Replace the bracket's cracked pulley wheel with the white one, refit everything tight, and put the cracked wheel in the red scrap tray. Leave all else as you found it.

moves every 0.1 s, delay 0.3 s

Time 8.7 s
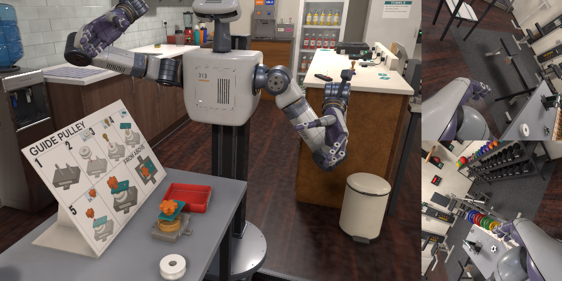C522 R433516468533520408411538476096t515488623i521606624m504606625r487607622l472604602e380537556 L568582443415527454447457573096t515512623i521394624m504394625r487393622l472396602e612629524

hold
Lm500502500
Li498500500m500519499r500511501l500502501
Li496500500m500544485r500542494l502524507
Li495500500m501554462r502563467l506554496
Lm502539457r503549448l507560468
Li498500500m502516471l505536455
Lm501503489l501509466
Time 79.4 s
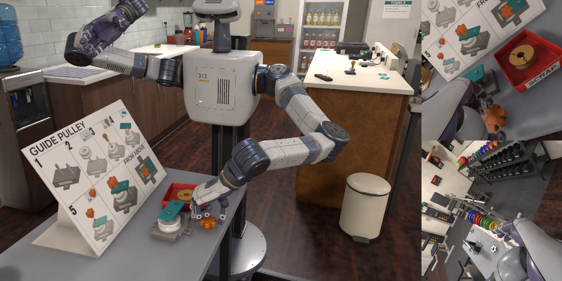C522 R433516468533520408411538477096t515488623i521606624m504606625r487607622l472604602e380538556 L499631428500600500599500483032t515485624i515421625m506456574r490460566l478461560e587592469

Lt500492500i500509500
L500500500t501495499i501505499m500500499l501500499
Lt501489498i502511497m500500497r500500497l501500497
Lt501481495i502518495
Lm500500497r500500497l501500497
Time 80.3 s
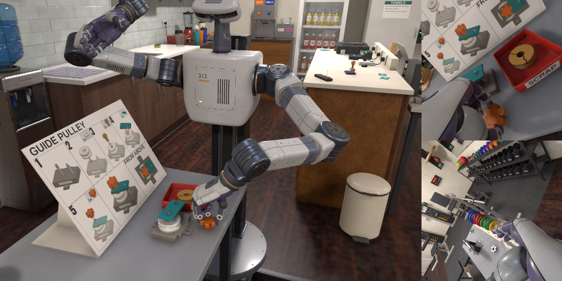C522 R433516468533520408411538477096t515488623i521606624m504606625r487607622l472604602e380538556 L499631428500600500599500483018t515476624i515430625m506456571r490460563l479461557e587592469

L500498500
L500489500m500500497r500499498l500499498
L499477500
L495464499
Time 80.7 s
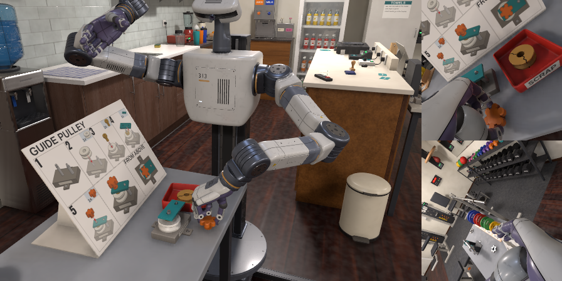C522 R433516468533520408411538477096t515488623i521606624m504606625r487607622l472604602e380538556 L499631428500600500599500483018t515476624i515430625m506456567r490460559l479460554e587592469

L490460498500498500500m500499498r500499499l500499499
L488469498500490500500
L489482498500481500500
L491491499500475500500r499499499e507493500
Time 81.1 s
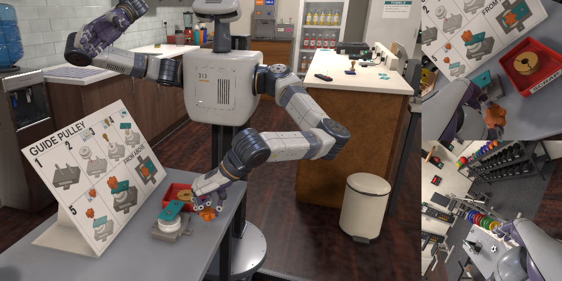C522 R433516468533520408411538477096t515488623i521606624m504606625r487607622l472604602e380538556 L499622428500600500599500483018t515476624i515430625m506456564r490459557l478459552e586589468

L491494498500473500500e506493500
L491496499500473500500
L490497499500472500500
L489497498500472500500
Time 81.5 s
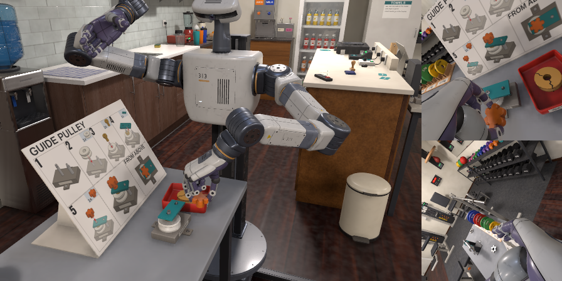C522 R433516468533520408411538476096t515488623i521606624m504606625r487607622l472604602e380538556 L494612427500600500600500508018t515476624i515430625m506455563r490458556l478458551e586584467

L489497498500473500500
L488498498500472500500
L487499498500472500500
L486499498500472500500
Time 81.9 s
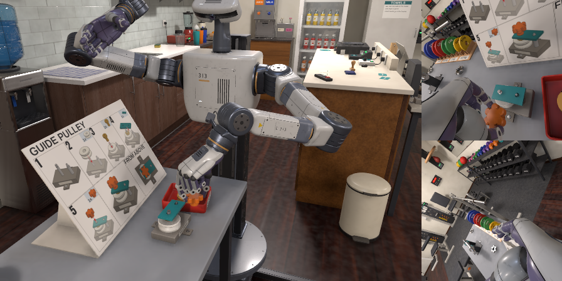C522 R433516468533520408411538477096t515488623i521606624m504606625r487607622l472604602e380537556 L490611426501600500589499546018t515476624i515430625m506455563r489458556l478458551e585583466

L486499498499473500500
L486499497499472500500
L487499498500472500500e470496496
L487499498500472500500e469495497
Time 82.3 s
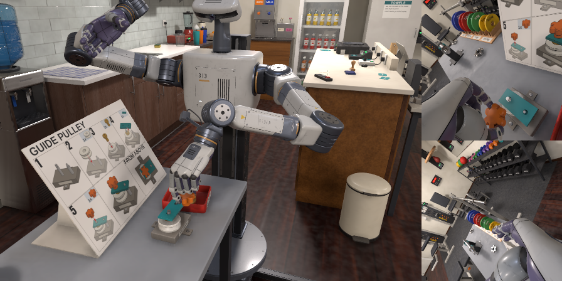C522 R433516468533520408411538477096t515488623i521606624m504606625r487607622l472604602e380537556 L485610425500600501563499578018t515476624i515430625m506455563r489458556l478458551e578582464

L487499498500473499500e466495498
L489500498500474499500e468497500
L492501499500476500500e471498501
L494505499500485500500
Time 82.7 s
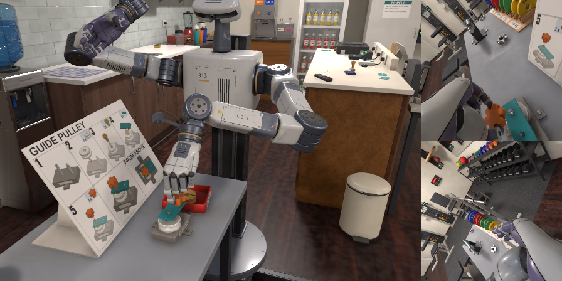C522 R433516468533520408411538477096t515488623i521606624m504606625r487607622l472604602e380537556 L479610424500600500526500596018t515476624i515430625m506455563r489458556l478458551e566581463

L494509499500493499500
L496508499
hold
hold
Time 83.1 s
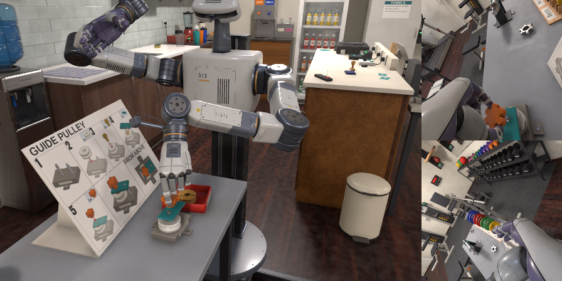C522 R433516468533520408411538477096t515488623i521606624m504606625r487607622l472604602e380537556 L475611424500600501494499600018t515476624i515430625m506455563r489458556l478458551e554581463

hold
L500501500
L500503500
L499505501
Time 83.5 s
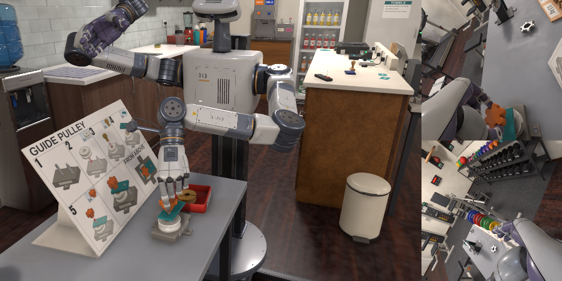C522 R433516468533520408411538476096t515488623i521606624m504606625r487607622l472604602e380537556 L474613423501600500492500600018t515476624i515430625m506455563r489458556l478458551e552581463

L500505501
hold
L500501500
hold
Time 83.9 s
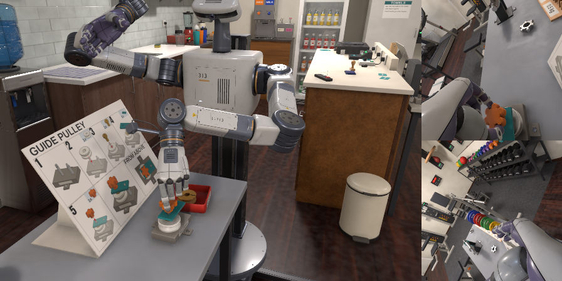C522 R433516468533520408411538477096t515488623i521606624m504606625r487607622l472604602e380537556 L474614424501600501493500600018t515476624i515430625m506455563r489458556l478458551e553582464

hold
L500501500500520500500
L500501500500540500500
L501501500500549501500e541501499
L500501501500549501500
L500501501500549500500
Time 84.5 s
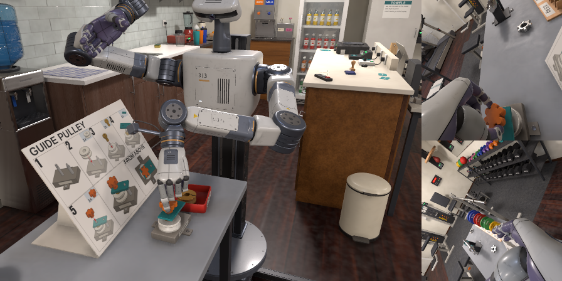C522 R433516468533520408411538476096t515488623i521606624m504606625r487607622l472604602e380537556 L474615424501600501503499600018t515475624i514430625m506455563r489458556l478458551e555583463

L500501500500547500500
L500501500500530501500t500482495r500499500
Lt500486497i503514497
L500500500500502501500t500495499i501505499r500500499
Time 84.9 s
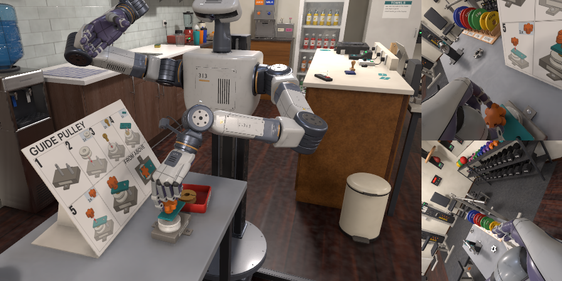C522 R433516468533520408411538476096t515488623i521606624m504606625r487607622l472604602e380537556 L474615424501600500567499574018t516475624i514430625m506455563r489458556l478458551e569583463

Lt501501500i500499500r500501500
Lt500503500i499497500
Lt500505500i499495500
Lt500510500i500491500m500501505r500501504l500501504
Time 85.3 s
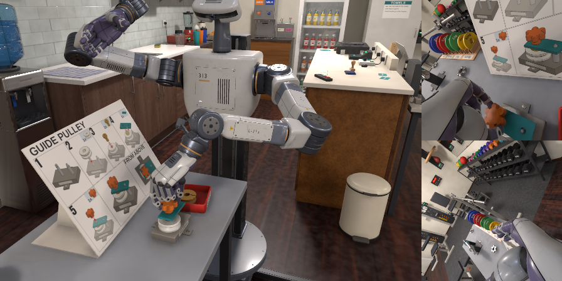C522 R433516468533520408411538477096t515488623i521606624m504606625r487607622l472604602e380537556 L474615424500600499585500553019t515476624i515429625m506455563r490457556l478458551e571583464

Li501493500m500501506l500501503
Lt500505500i501497500m500500506r500501507l501502506
Lm500500506l501501503
Lm500500505r500500504l500500503
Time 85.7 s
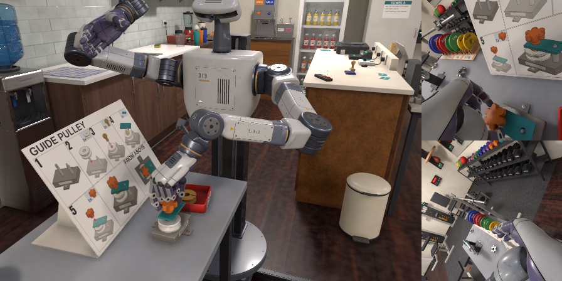C522 R433516468533520408411538477096t515488623i521606624m504606625r487607622l472604602e380537556 L474615424500600499585500553028t515482624i514423625m506456564r490458557l478459552e571583464

Lr500500502l500500502
Lm500500502r500500502
hold
Ll501500501
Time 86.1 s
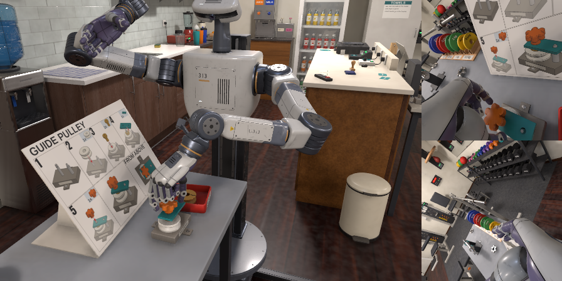C522 R433516468533520408411538476096t515488623i521606624m504606625r487607622l472604602e380537556 L474615424500600499585500553034t515487624i515420625m506456572r490460564l478460557e571583464

hold
L499500500
L494499497
L489499492
L491499488500499500500
L496500485500498500500
L497500484500498501500t498494500
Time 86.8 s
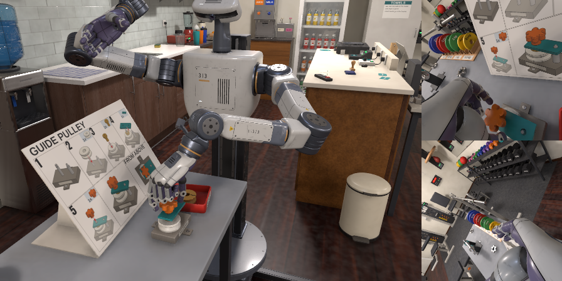C522 R433516468533520408411538476096t515488623i521606624m504606625r487607622l472604602e380537556 L473614423500600499585500553034t515487624i515420625m506456574r490459566l479461559e570583463

L494500484500498501500t498490500
L489500488500498500500t498487500
L485500494499498500500t501486500e486495499
L483499501499498500500t504486500e487494499
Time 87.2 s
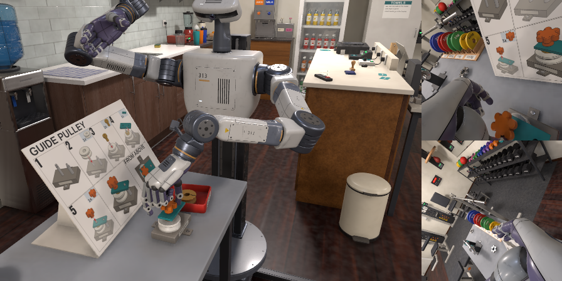C522 R433516468533520408411538476096t515488623i521606624m504606625r487607622l472604602e380537556 L471614418500600500583500555043t516496624i515420625m506456574r490459566l479461559e565582463

L484499506500497501500t508488500
L487500511500497501500t510493501
L492501515500498500500t511499501
L499501516500498500500t509504501
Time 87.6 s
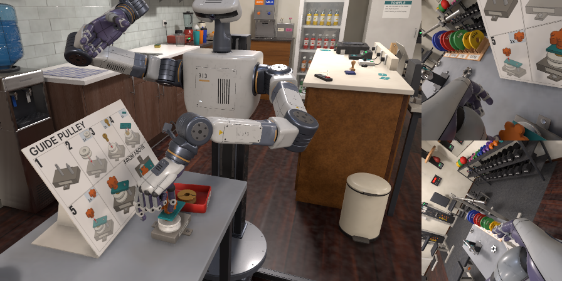C522 R433516468533520408411538477096t515488623i521606624m504606625r487607622l472604602e380537556 L467614414500600500582500557032t507485623i515420625m506456574r490459566l479461559e560580463

L505501514500497500500t507508501
L510502510500497500500t503510501
L513502507500498500500t500512501
L515502501500498500500t497512501
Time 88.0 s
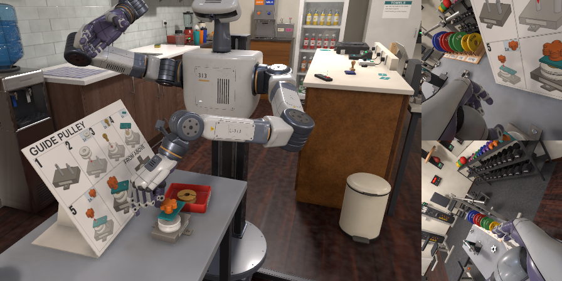C522 R433516468533520408411538477096t515488623i521606624m504606625r487607622l472604602e380537556 L463614419500600500580500560022t517475624i515420625m506456574r490459566l479461559e559581463

L516501496500497500500t494512500
L515501490t492509500
L511501486500498500500t491504500
L505500483500498500500t490500500
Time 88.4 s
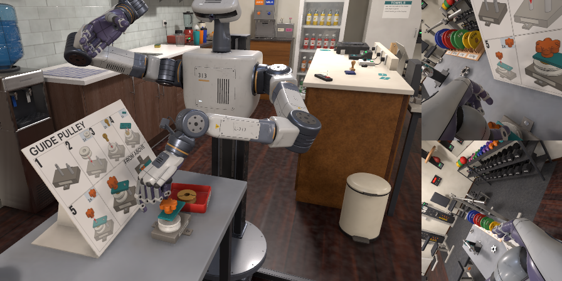C522 R433516468533520408411538476096t515488623i521606624m504606625r487607622l472604602e380537556 L467614423500600500578501562031t524484625i515420625m506456574r490459566l479461559e564582463

L500500484500498500500t490495500
L494500486500498500500t492491499
L489499489500498500500t495488499
L485499494499498500500t499487500
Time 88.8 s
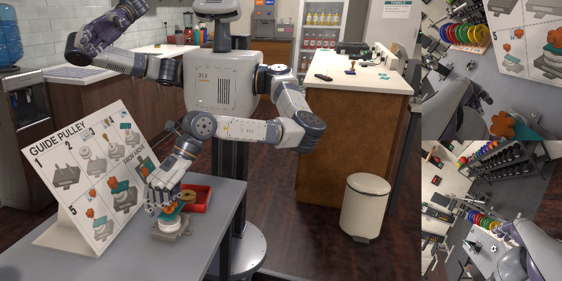C522 R433516468533520408411538476096t515488623i521606624m504606625r487607622l472604602e380537556 L472615418500600500576500565044t518497624i515420625m506456574r490459566l479461559e566582463

L484499500499498500500t504487500
L485500507500498500500t507489501
L487500511500498500500t510492501
L492500515500498501500t511498501
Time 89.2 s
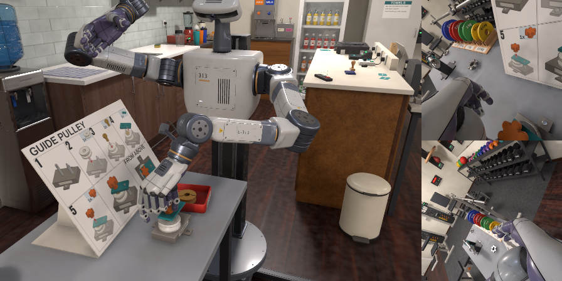C522 R433516468533520408411538477096t515488623i521606624m504606625r487607622l472604602e380537556 L469615413500600500574500568039t505492623i515420625m506456574r490459566l479461559e561581463

L498501517500497501500t512504501
L505502515500497500500t511510502e511501500
L511502512500497499500t508514502e512498499
L515502506t504516502
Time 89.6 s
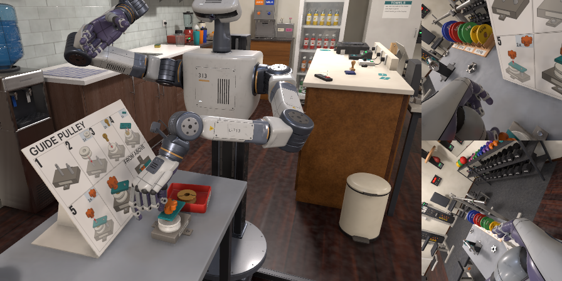C522 R433516468533520408411538477096t515488623i521606624m504606625r487607622l472604602e380537556 L464614417500600500572500569021t509474622i515420625m506456574r490459566l479461559e558581463

L517502500500498500500t498515501
L516502494500498500500t495512501
L514501490500497500500t494508500
L509500487t493503500
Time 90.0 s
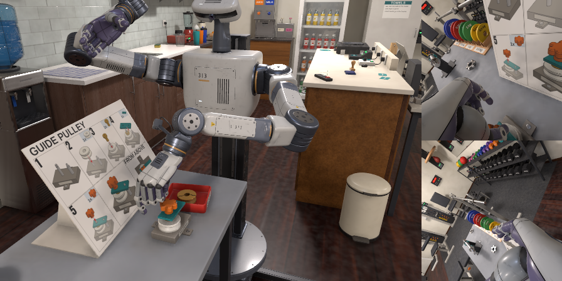C522 R433516468533520408411538476096t515488623i521606624m504606625r487607622l472604602e380537556 L467615422500600500569500572028t525481624i515420625m506456574r490459566l479461559e562581463

L504500484500498500500t491499500
L499500484500498500500t490495500
L494500486500498500500t491489500
L488500490500498500500t495486500
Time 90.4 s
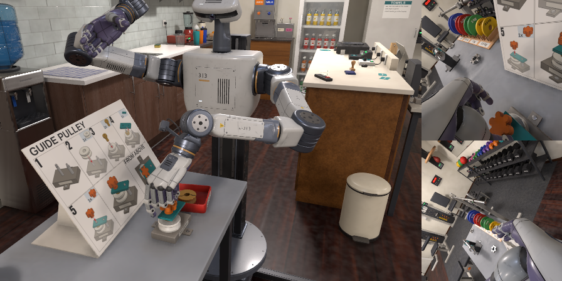C522 R433516468533520408411538476096t515488623i521606624m504606625r487607622l472604602e380537556 L472615419500600500567500574043t523496624i515420625m506456574r490459566l479461559e566582463

L485499494499498501500t500484500
L484499501499498501500t505484500
L484499507500498500500t509486500
L487500513500497500500
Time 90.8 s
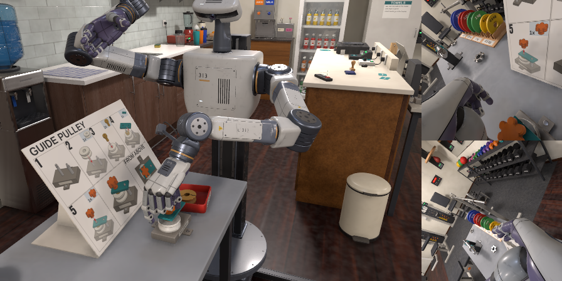C522 R433516468533520408411538476096t515488623i521606624m504606625r487607622l472604602e380537556 L471615413501600500564499577044t507497624i515420625m506456574r490459566l479461559e562581463

L492500516t510499501
L499501516500497500500t511506502
L506502514500497500500t510512502
L512502510500497500500t507515502
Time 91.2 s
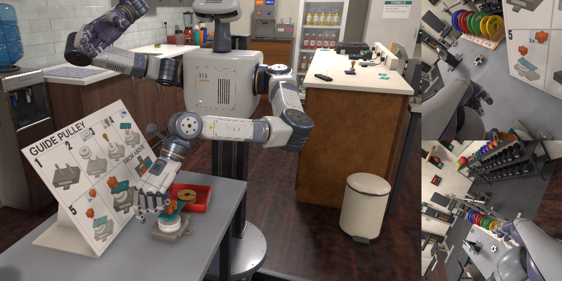C522 R433516468533520408411538477096t515488623i521606624m504606625r487607622l472604602e380537556 L466615415500600500562500578022t507475622i515420625m506456574r490459566l479461559e558580463

L515502506t502515501
L516502500500498500500t497515501
L517502494500498500500t494511501
L514501489500498500500t493507500
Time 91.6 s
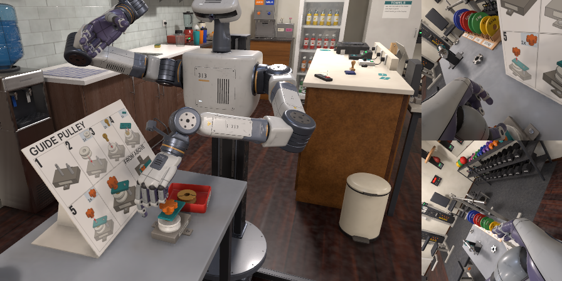C522 R433516468533520408411538476096t515488623i521606624m504606625r487607622l472604602e380537556 L466615420500600499559501581025t523477623i515420625m506456574r490459566l479461559e560582463

L509500486500498500500t492502500
L503500484500498500500t491497500e499495499
L498500484500498500500t490492500
L492500486500498500500t492488500
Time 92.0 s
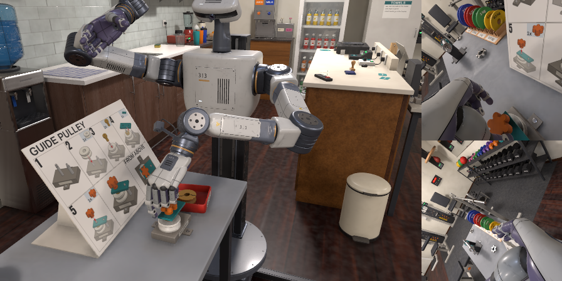C522 R433516468533520408411538476096t515488623i521606624m504606625r487607622l472604602e380537556 L472615419500600500557500582042t523495624i515420625m506456574r490459566l479461559e565582463

L487500490500498500500t497485500
L485499496499498500500t503485500
L484499502499498501500t507486501
L485499508500497501500t509490501
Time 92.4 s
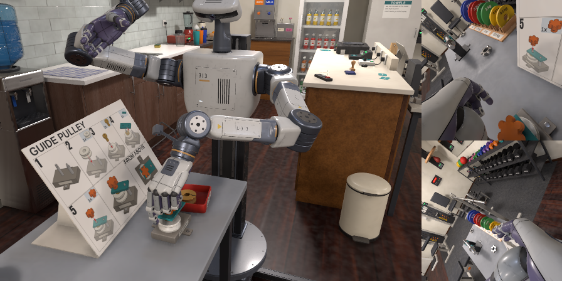C522 R433516468533520408411538476096t515488623i521606624m504606625r487607622l472604602e380537556 L473616414500600500554500584045t509498623i515420625m506456574r490459566l479461559e563581463

L488500513500497500500t510495501
L493501516t511502501
L499501516500498500500t512509502
L506502515500497500500t510515502
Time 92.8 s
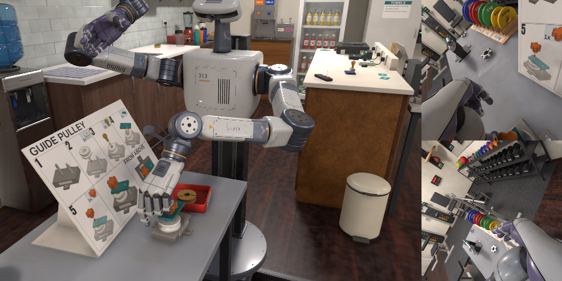C522 R433516468533520408411538477096t515488623i521606624m504606625r487607622l472604602e380537556 L468615413500600500552500586025t505478623i515420625m506456574r490459566l479461559e558580463

L512502511500497500500t505517502
L516502505500498500500t499517501
L517502499500498500500t495514501
L516501493500497500500t494510500
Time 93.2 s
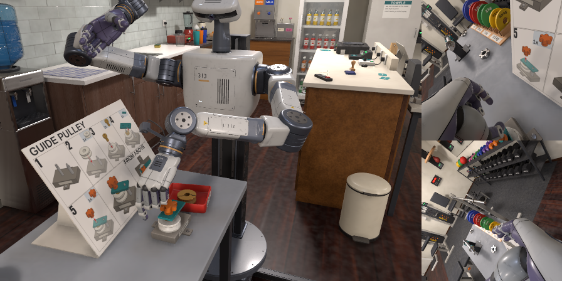C522 R433516468533520408411538477096t515488623i521606624m504606625r487607622l472604602e380537556 L466615419500600500549500587021t521474623i515420625m506456574r490459566l479461559e558581463

L513501492t491500500
L508501504500499500500t492488500i501506500m500500499r500500499e509499500
L504501516t493479499i501513499m500500497r500500497l500500498e508499500
L501501514t496474497i502519497
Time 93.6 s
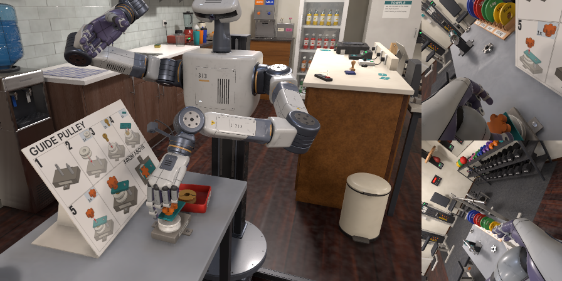C522 R433516468533520408411538476096t515488623i521606624m504606625r487607622l472604602e380537556 L472616420500600500546500589041t524493624i515420625m506456574r490459566l479461559e563582463

Lt497501500i500495500m500500501r500500501l500500501
L500500501t497508501i499491501
Lt497509501i499491501
Lt499504500i499497500m500500501
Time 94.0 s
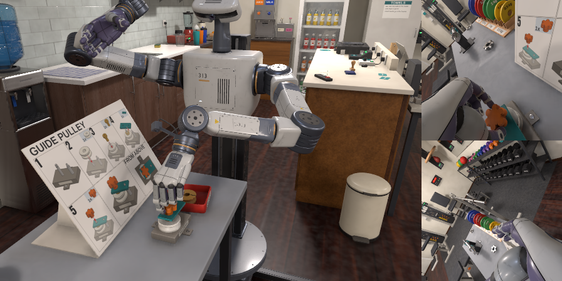C522 R433516468533520408411538476096t515488623i521606624m504606625r487607622l472604602e380537556 L474616423500600500545501589023t517480624i516429625m506456572r490459564l479461558e566582463

Lt500488500i500510500
L500499500500501500500t500485500i500512500
L500499500500502500500i500512500
Lt501494498i501506499
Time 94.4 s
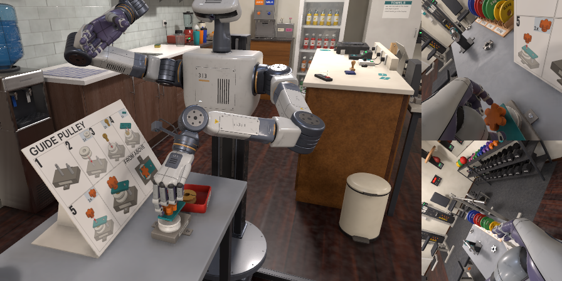C522 R433516468533520408411538477096t515488623i521606624m504606625r487607622l472604602e380537556 L474616424500600500545500589033t514486625i515420625m506456574r490459566l479461560e566582463

L500500499500507500500t502481494i503518495m500500497r500500497l500500498
L500501499500522500500t503469489i505529489
L500500500500536500500t502468488i505531488m500500497r500500497l501500497
L500500500500541500500t501466487i505532487m500500497r500500497
